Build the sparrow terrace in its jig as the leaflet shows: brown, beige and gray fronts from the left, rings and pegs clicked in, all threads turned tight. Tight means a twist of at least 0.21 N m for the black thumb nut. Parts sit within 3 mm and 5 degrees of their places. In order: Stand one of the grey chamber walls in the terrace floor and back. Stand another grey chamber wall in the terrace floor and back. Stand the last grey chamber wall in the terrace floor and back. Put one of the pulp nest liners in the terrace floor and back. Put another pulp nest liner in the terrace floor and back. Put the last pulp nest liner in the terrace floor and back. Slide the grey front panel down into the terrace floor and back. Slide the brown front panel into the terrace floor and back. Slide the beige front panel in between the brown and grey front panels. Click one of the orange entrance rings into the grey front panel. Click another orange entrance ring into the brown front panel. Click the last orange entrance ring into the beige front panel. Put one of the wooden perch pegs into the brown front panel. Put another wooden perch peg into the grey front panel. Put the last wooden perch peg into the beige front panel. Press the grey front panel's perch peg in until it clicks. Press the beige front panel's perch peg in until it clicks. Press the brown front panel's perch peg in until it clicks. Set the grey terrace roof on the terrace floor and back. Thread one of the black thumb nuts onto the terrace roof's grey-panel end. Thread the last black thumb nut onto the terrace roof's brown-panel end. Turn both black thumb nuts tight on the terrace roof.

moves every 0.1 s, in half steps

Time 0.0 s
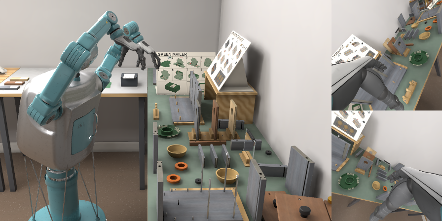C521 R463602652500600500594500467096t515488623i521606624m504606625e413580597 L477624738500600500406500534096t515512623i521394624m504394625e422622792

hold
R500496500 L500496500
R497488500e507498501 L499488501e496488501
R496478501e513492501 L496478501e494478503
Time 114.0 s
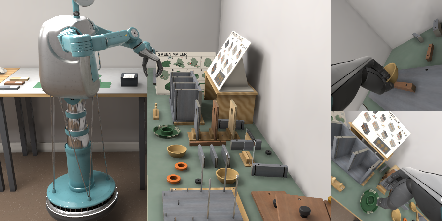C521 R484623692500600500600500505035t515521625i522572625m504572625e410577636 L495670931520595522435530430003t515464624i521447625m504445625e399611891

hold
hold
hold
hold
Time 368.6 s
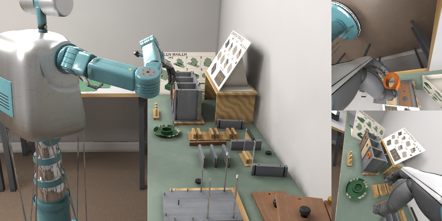C521 R500623651500600500570500571071t515504624i524589625m507590625e485595563 L400662796596500528486413548047t515484624i524422625m506423625e308617739

L506500537500466500500
L503498520500480500500
hold
hold
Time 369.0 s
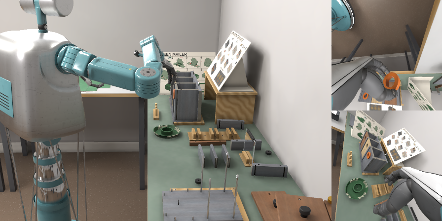C521 R500623651500600500570500571071t515504624i524589625m507590625e485595563 L400662803588500547476413544047t515484624i524422625m506423625e307617739

hold
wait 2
Lt501471492m500514497 B502500496
B507501485
B514503470
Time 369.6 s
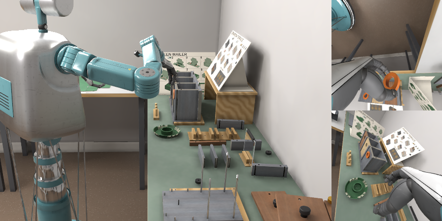C521 R501623649500600500572500570071t515504624i524589625m507590625e485595562 L404662803589500546477413544047t515484624i524422625m506423625e310617741

B521504455
B527504444
B530504436
B532504431
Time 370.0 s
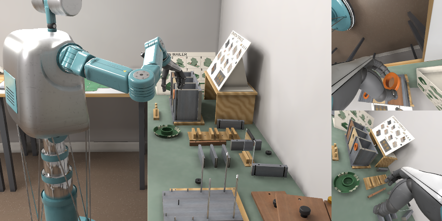C521 R511623636500600500582500557071t515504624i524589625m507590625e480595552 L440662803595500530485413547047t514484624i524422625m506423626e337617757

B532504431
B530504436
B527504444
B521504455
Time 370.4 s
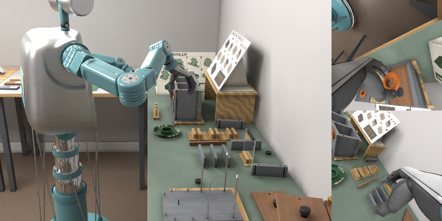C521 R519623617500600500592500540071t515504624i524589625m507590625e472595541 L483662795599500511495413550047t514484624i524422625m506423626e373617771

Lt503471493 B514503468
B507501484
L497498500
hold
